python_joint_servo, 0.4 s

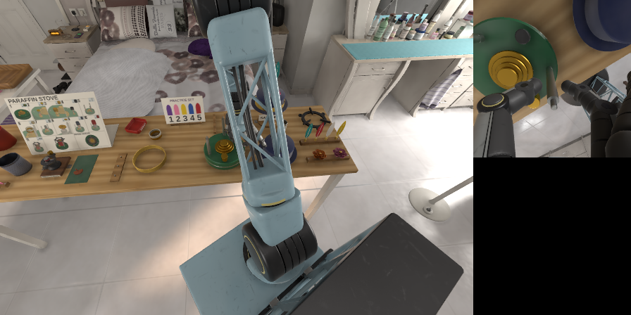R joints 7 28 -20 122 10 35 124, 534 -226 150, -7 -3 -100, -92 -38 7, 30, tips 0 -28 176, 30 118 163, 0 25 178, -30 117 163. Torso joints 566. Base. Camera 2 161 870, 50 -35 -79, -57 -82 0
arm.servo_j([0.116, 0.481, -0.355, 2.129, 0.181, 0.612, 2.161])
arm.gripper.move(0.030)
arm.move_thumb(0.000, -0.028, 0.176)
arm.move_index(0.030, 0.118, 0.163)
arm.move_middle(0.000, 0.025, 0.178)
arm.move_ring(-0.030, 0.117, 0.163)
torso.move(0.566)
base.move(0.000, 0.000, 0.000)

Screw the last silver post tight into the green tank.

arm.servo_j([0.262, 0.440, -0.167, 2.169, -0.008, 0.526, 1.495])
arm.move_thumb(0.000, -0.027, 0.176)
arm.move_index(0.030, 0.124, 0.157)
arm.move_middle(0.000, 0.025, 0.177)
arm.move_ring(-0.030, 0.124, 0.158)
